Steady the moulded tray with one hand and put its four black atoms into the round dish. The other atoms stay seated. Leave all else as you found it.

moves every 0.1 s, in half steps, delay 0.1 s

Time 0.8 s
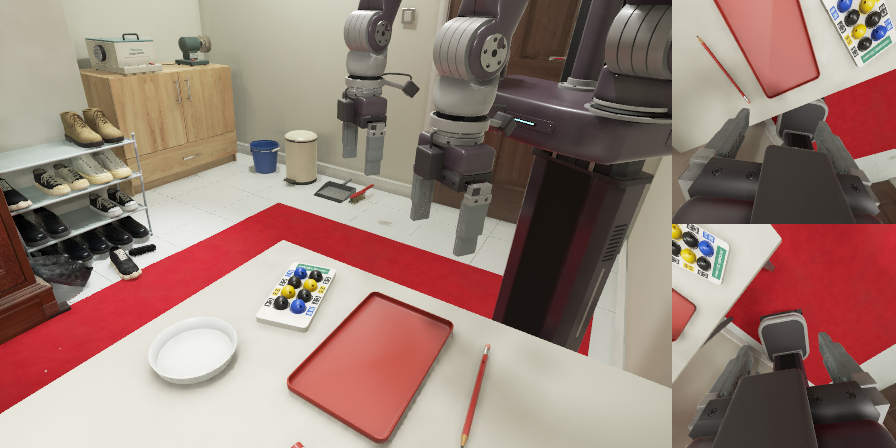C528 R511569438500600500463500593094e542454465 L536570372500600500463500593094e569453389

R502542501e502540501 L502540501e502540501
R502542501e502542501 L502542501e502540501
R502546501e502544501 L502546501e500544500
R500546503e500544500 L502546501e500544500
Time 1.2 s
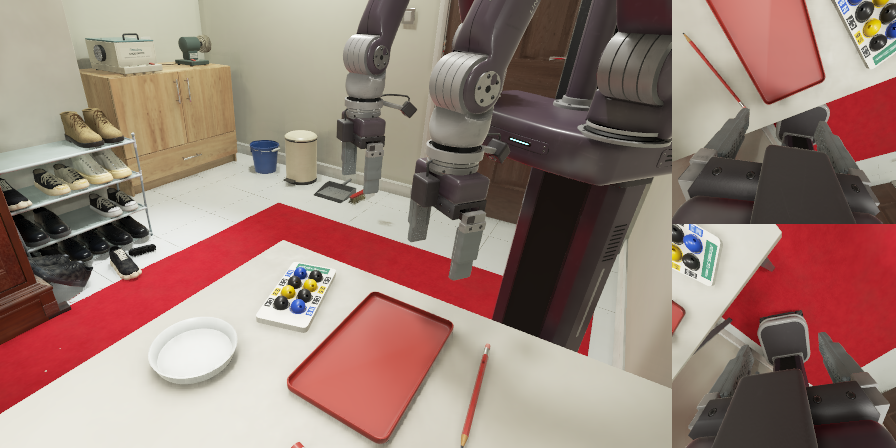C528 R511578438500600500463500593094e542463465 L536578372500600500463500593094e569462389

R500544503e500542500 L502544501e502542501
R502542501e502540501 L502542501e502540501
R502542501e502540501 L500542503e502540501
R502534501e505534503 L500534503e505534503
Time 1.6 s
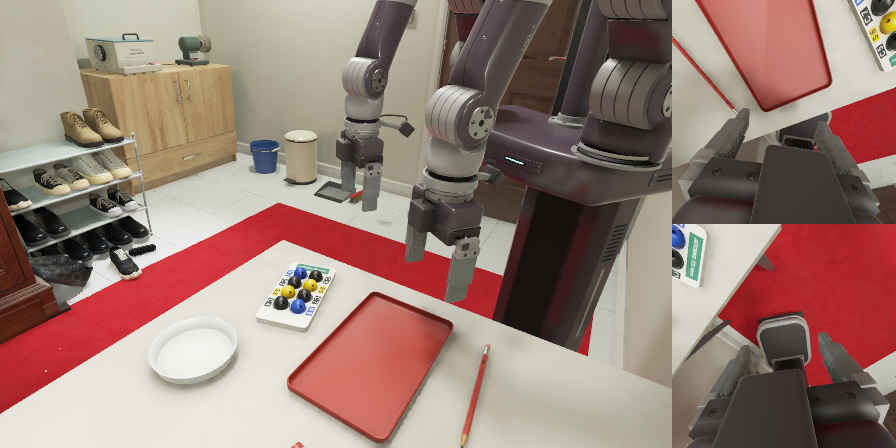C528 R511587438500600500463500593094e542472465 L536588372500600500463500593094e569471389

R502520501e504522505 L502520501e507522505
hold
L502500501
hold
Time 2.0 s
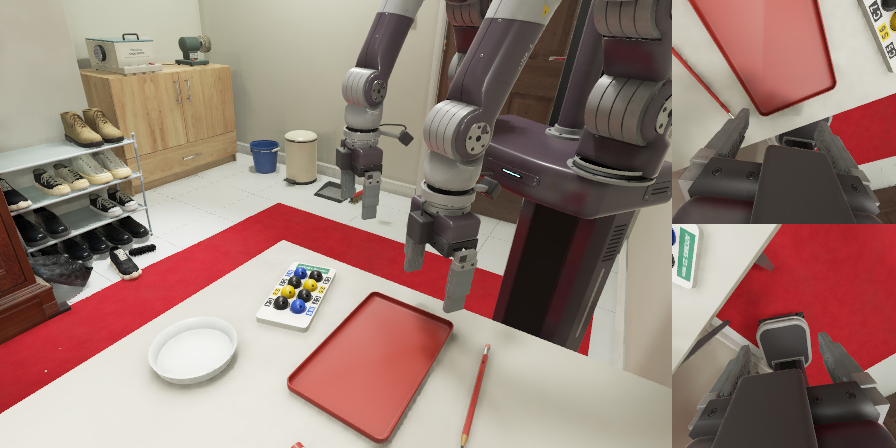C528 R511590438500600500463500593094e543477466 L536591372500600500463500593094e570476389

hold
hold
R496502495495492504460 L492502504497500505460
R489502488489484509460 L484500509495498511460
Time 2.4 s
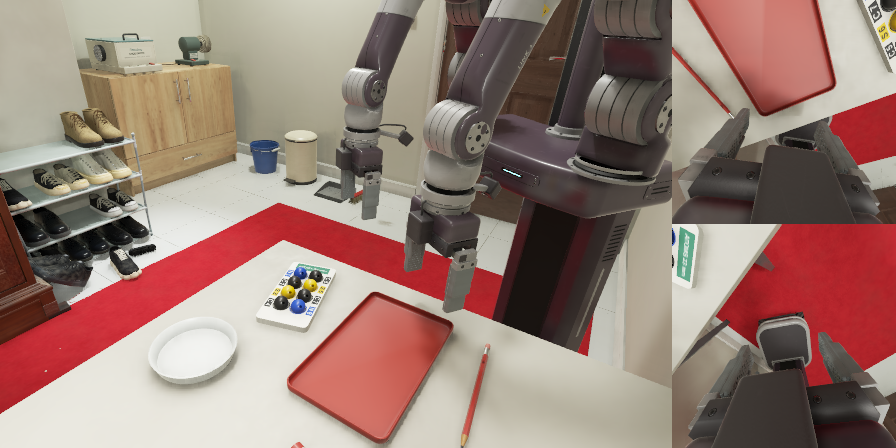C528 R511590438500600500462500593094e543477466 L536591372500600500463500593093e570476389

R482502480482476512460 L474500513494498515460
R478502475479472512500 L467502516493496517475
R475504470478470514500 L459502520492496519500
R472502466480472515500 L456500521492498519500
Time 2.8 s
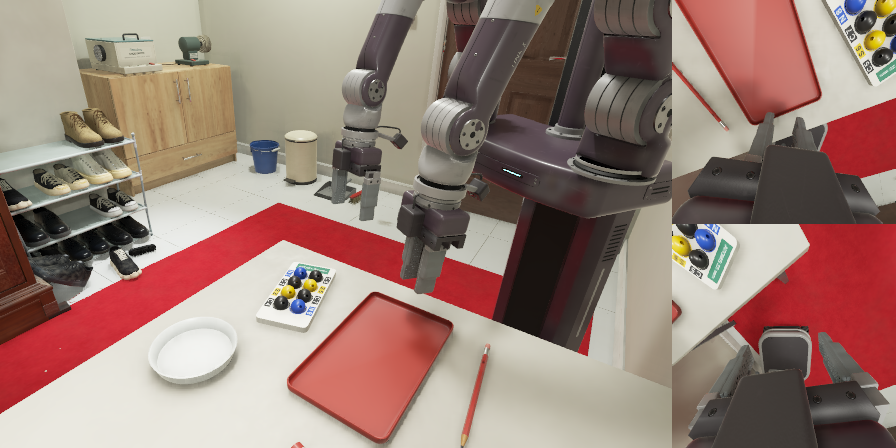C528 R507590433493599487446508584079e543477467 L530591375489599495461500592029e570475392

R471502465480472515460 L455500520490498518500
R471502465480472515460 L455500520490496518500
R470502467478470514475 L453500521492496519500
R471502465478470514500 L453500521492498519500
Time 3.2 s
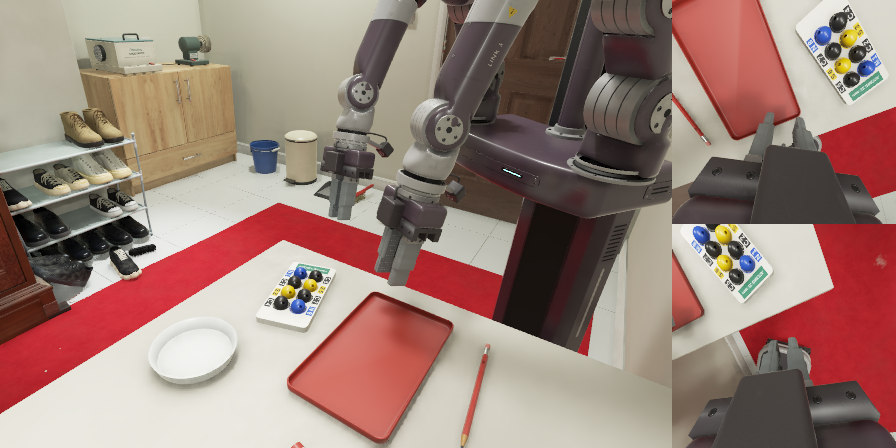C528 R501591425487595471429512570000e542480468 L520591379477597488458502591029e568476396

R471502465477470516500 L453500521492498519500
R471502465477472516500 L455500522492496519500
R471500465478472514500 L455500522492496519500
R472502466478470514500 L456500521492496519500
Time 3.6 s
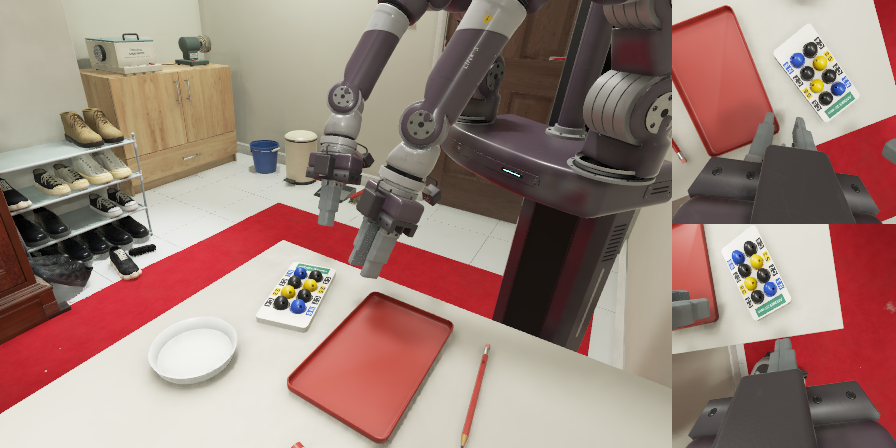C528 R494591418486588454415513551000e541489472 L510591383465592482456502590029e570482402

R472502466478470514500 L455502520492496519500
R471502468477472516500 L455502520492498519500
R471502468477472516500 L453502521492498519500
R472504466477470516500 L455500520492496519500
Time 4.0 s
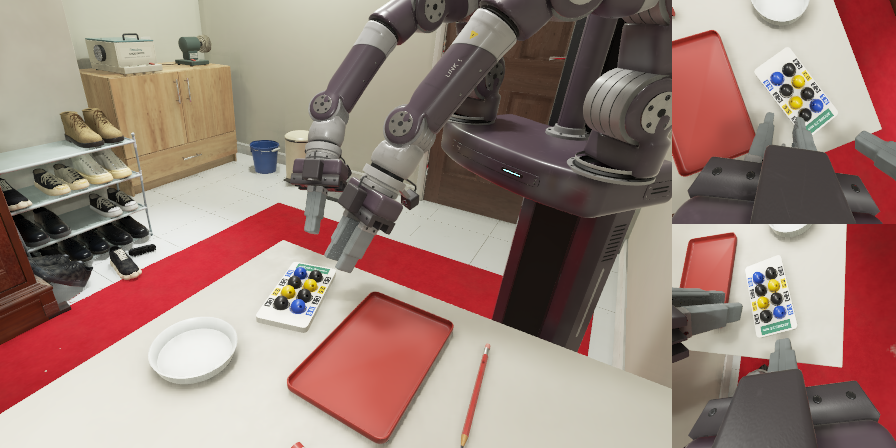C528 R488591411489579439405510530000e539498473 L500591387454586476454501589029e574491407

R476506471478470514500 L459500517491496520500
R480506476478472514500e484528501 L467502516492498519500e509540516
R487506484482476512500e483514500 L478502511493498517500e505528511
R492506490486480510500 L485502507494498513500
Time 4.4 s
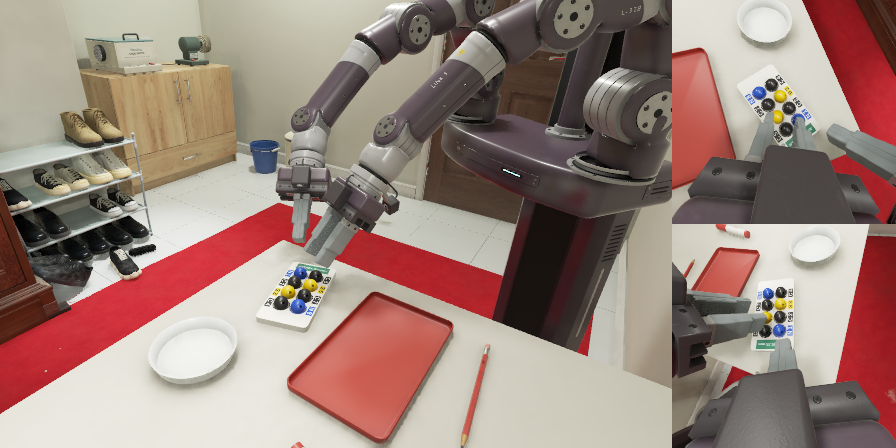C528 R483592406495568427400503509000e534508474 L492591391445578470452500588029e577501410

R497504493491488506500 L492500504497498508500
hold
hold
L503502500
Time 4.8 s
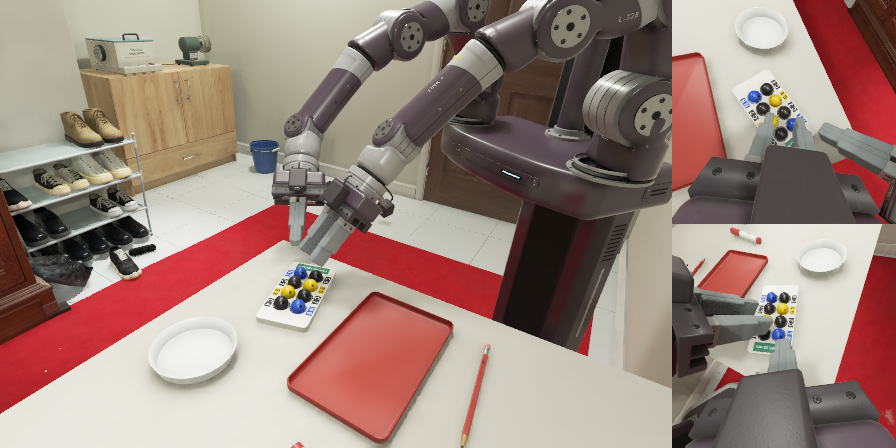C528 R483593404498565424400500502000e530511473 L490591391442575468451500587029e577504412

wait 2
R502502501 L503502500
L504504501
hold
R502502501
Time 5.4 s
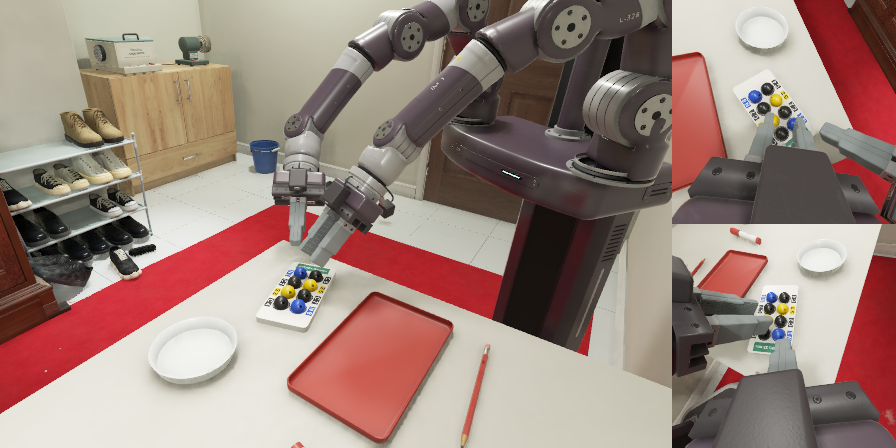C528 R483593405498564424400500502000e530511474 L490591391442575468451500587029e577504411

hold
hold
R501522491e500496500 L500512503e494502501
R501540481e492504490 L501522506e489508502
R500542486e488510486 L499528504e489514502
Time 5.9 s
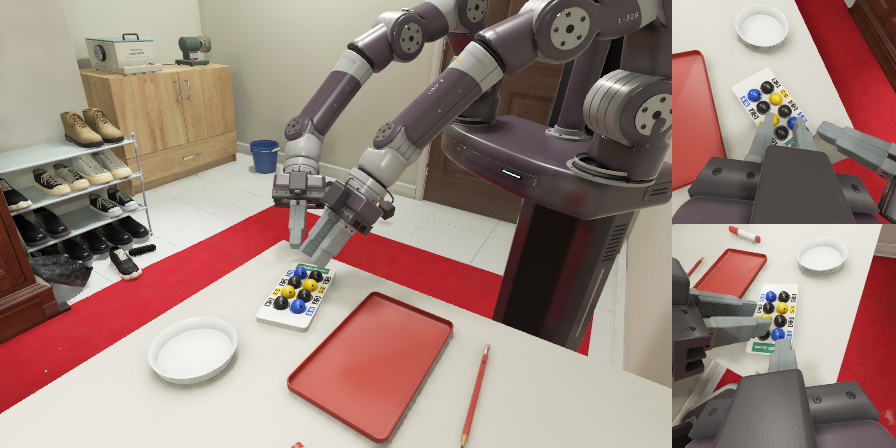C528 R483595404498565424400500502000e530512473 L490592392442574468451500587029e577505412

R500528493 L500528503e490514500
R503518500 L503526502
R503510500e498504499 L503522502e493512500
L502518501e493506500
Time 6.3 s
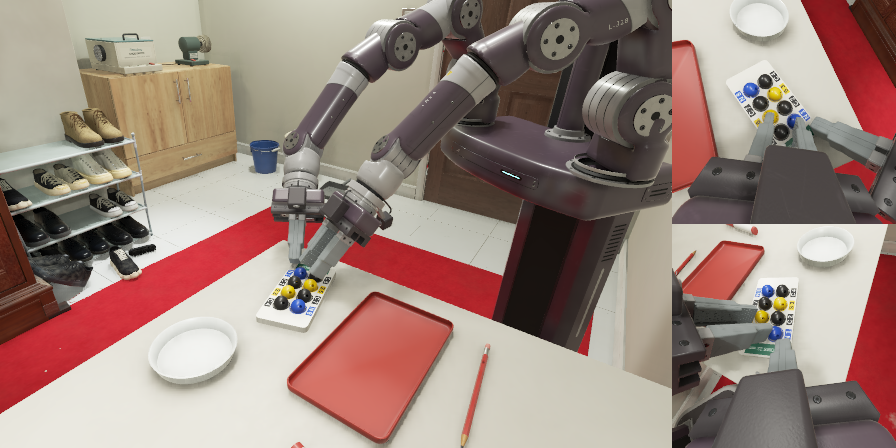C528 R482600402498564423400500502000e527515470 L490598392442575468451500587029e575508412

L500510500e493502500
R502508501 Le497498500
L502502501
L502502501
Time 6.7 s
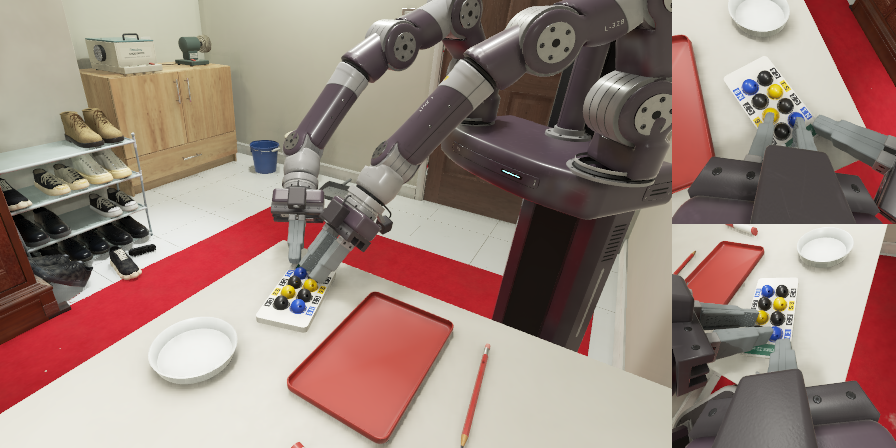C528 R482600402498564423400499502000e527516470 L490599392442575468451500587029e574509412

L502502501499502502497
hold
L501502498500500500497
L501502498
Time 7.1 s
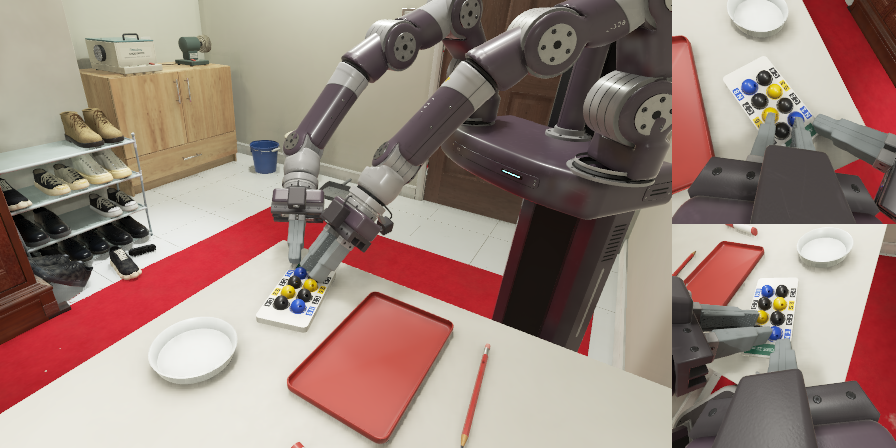C528 R482600402498564423400499502000e527516470 L490600392441574468452500588023e574510412

L500502500500500500497
hold
L502498501500500500497
L503488500e496480499
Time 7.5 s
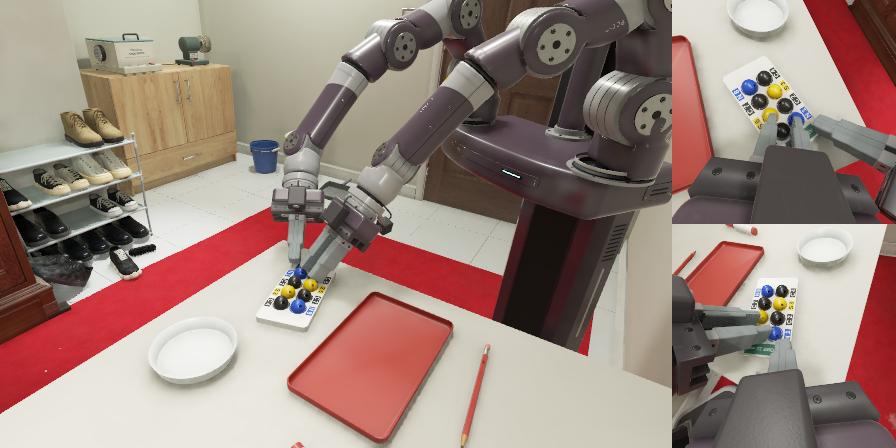C528 R482600402498564423400499502000e527516470 L490600392441574468452500588022e574510412

L500474497
Re524534512 L492462490500498500500e485454494
R504508501 L482456477500496500500
L463464452500494500500
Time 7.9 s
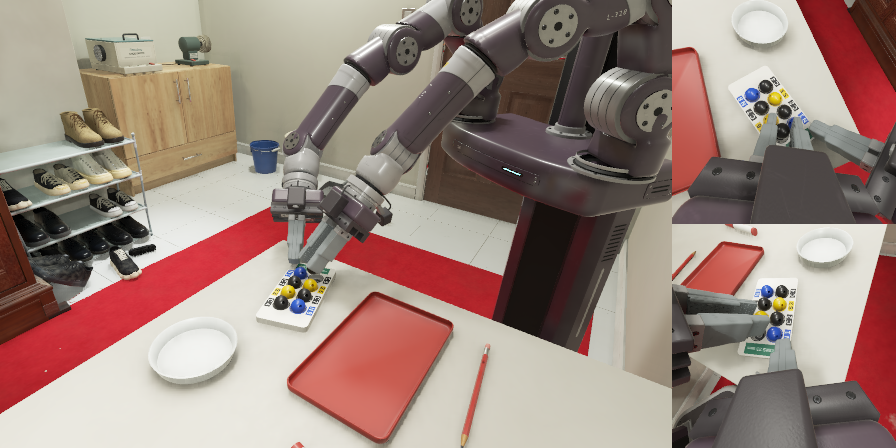C528 R482600402498564423400499502000e528518471 L489594391442574467451500587022e573504411

L444480429500492500500
L435498418500492500500
L435502418500494500500
L435500418499494502500
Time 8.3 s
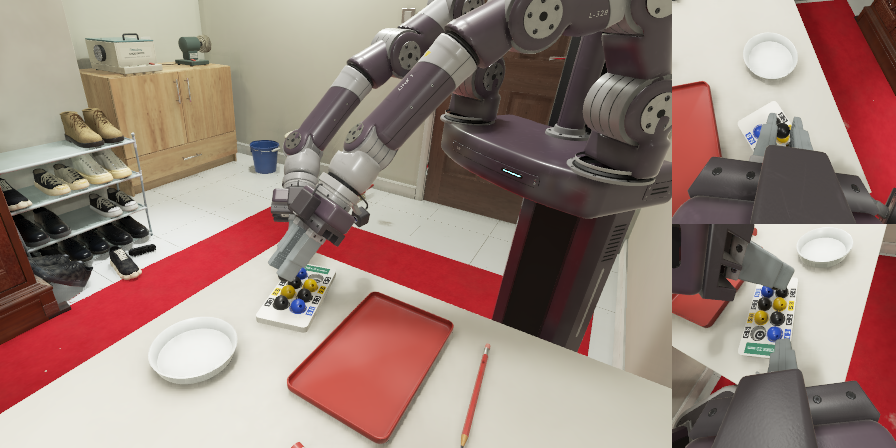C528 R482600402498564423400499502000e530519472 L477590376443575465447500585022e563501406

L435500418499494502500
L435502418499494502500
L434504417499494502500
L434506417499492502500
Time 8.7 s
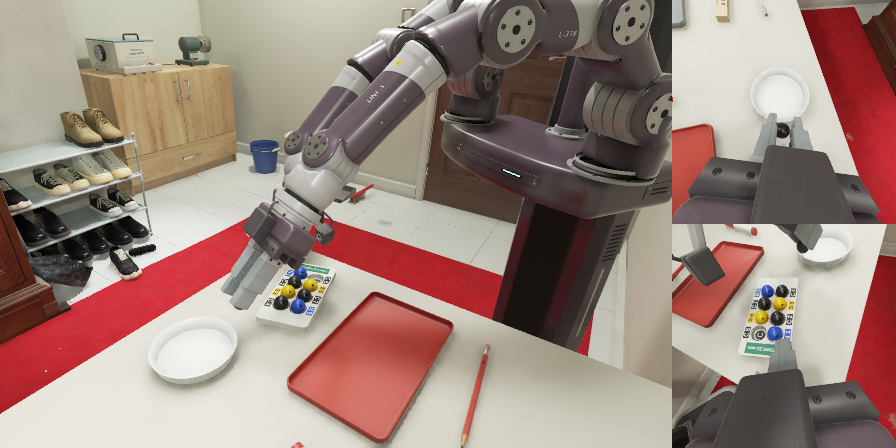C528 R482600402498564423400499502000e530519472 L464590359445575462443500582022e551505396

L436510421499492502500
L447510436
L462510454499498502500
L480506476499498502500
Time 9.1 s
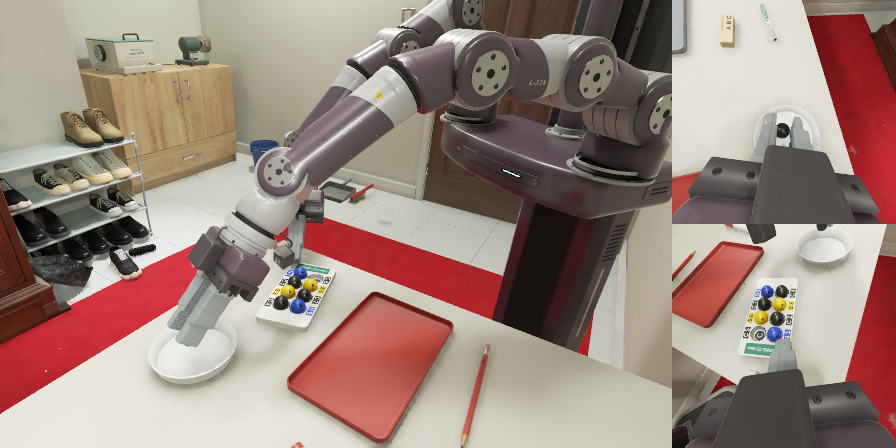C528 R482600402498564423400499502000e530519472 L452592344447575460440500580022e542517388

hold
hold
hold
hold
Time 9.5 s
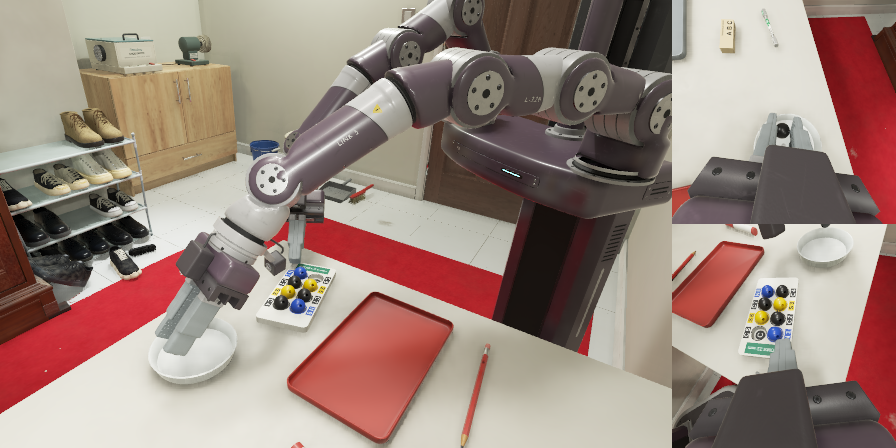C528 R482600402498564423400499502000e530519472 L450592342447574459439500579022e541522387

hold
L500500503
hold
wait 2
L500516503
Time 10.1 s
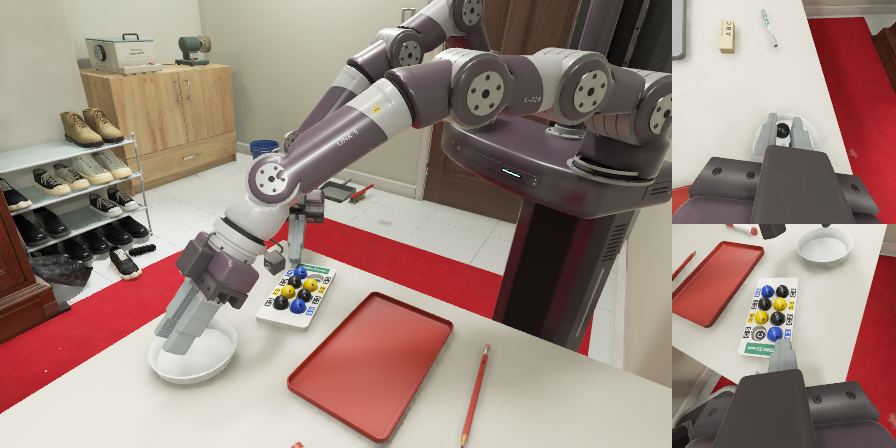C528 R482600402498564423400499502000e530519472 L450592343447574459439500579022e541522387

L500532507
L500536507
L500526503
L502518501
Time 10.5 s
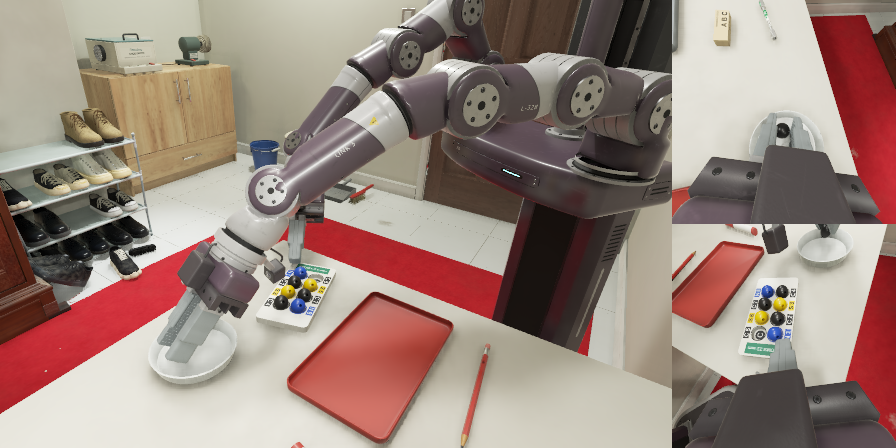C528 R482600402498564423400499502000e530519472 L449597343447574459439500579022e541527387

L502510501500500500504
hold
L502500501
L503488502
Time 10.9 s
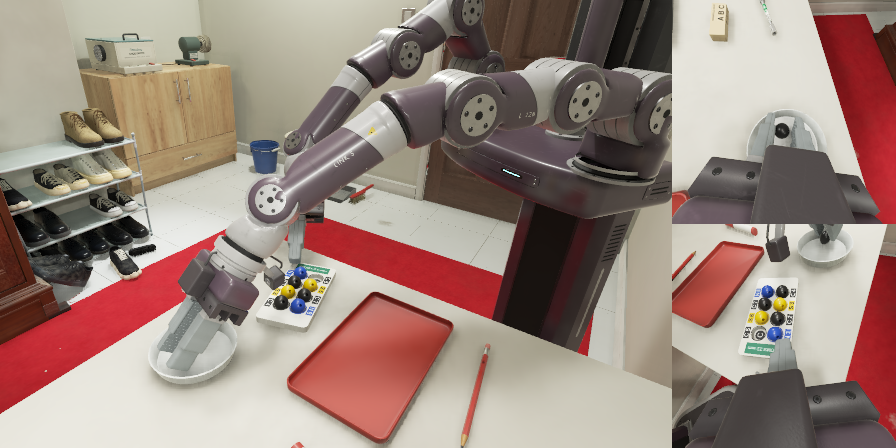C528 R482600402498564423400499502000e530519472 L449599343447574459439500579026e540529387

L505474503
L512460514500502500500
L522454528500504500503
L539464552500506500500
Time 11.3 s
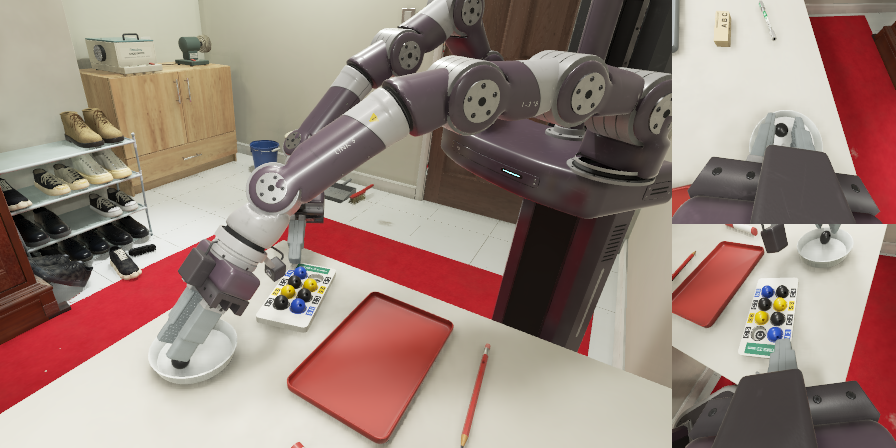C528 R482600402498564423400500502000e530519472 L450594344447574459439500580026e541523387

L557480576500508500500
L567496589500508500500
L570504593501508498500
L569508590501508498500
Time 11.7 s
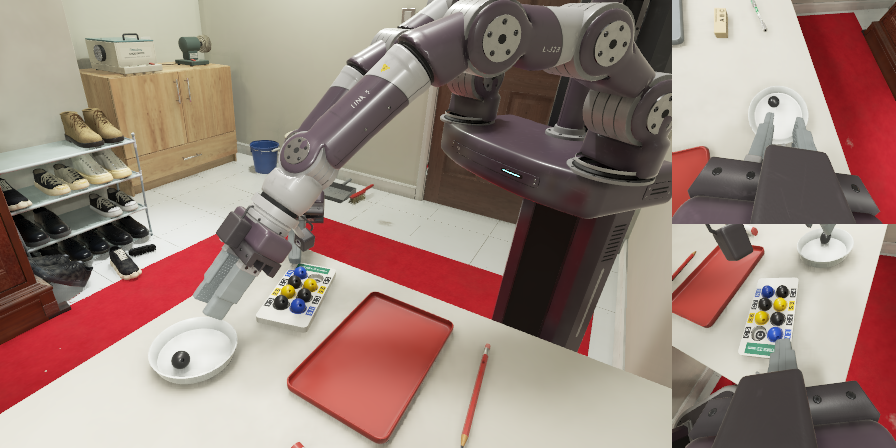C528 R482600402498564423400500502000e530519472 L460589358444573462444500583029e547506394

L567510589501508498500
L566514587501506498500
L565516585501506498500
L554518569501506498500e538492534
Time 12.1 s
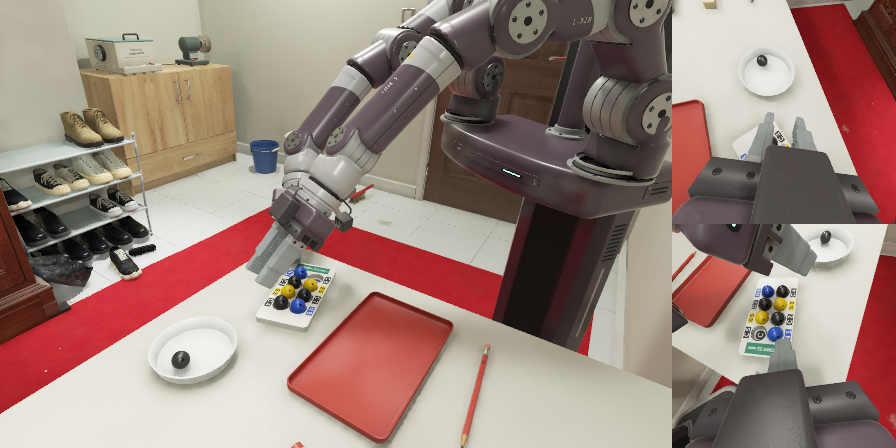C528 R482600402498564423400500502000e530519472 L473590376442574465448500586029e559503404

L539516549501506498500
L521512527
hold
L502504501
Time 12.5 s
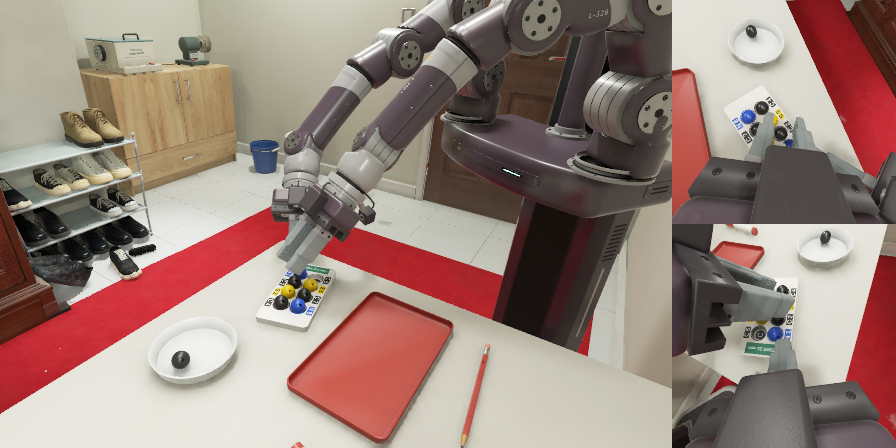C528 R482600402498564423400500502000e530519472 L481592387441574468452500588029e565502409

hold
L503504500
L503518500
L503532500
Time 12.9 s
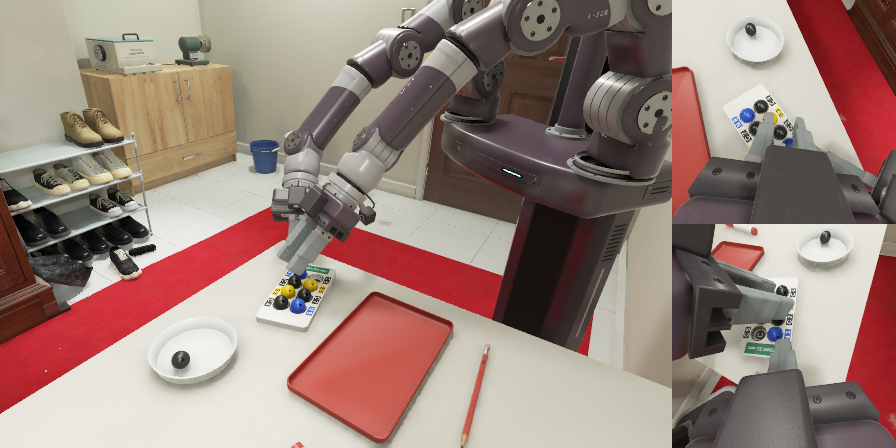C528 R482600402498564423400500502000e530519472 L481593387441574468452500588029e565502409

L503536500
L502526501
L502518501
L502510501
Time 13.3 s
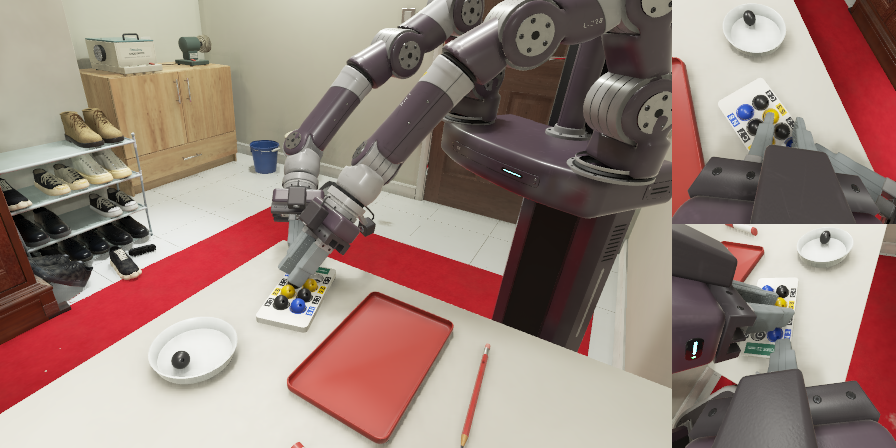C528 R482600402498564423400499502000e530519472 L482599387442574468452500588029e564507409

hold
hold
hold
L500502500500500500497
hold
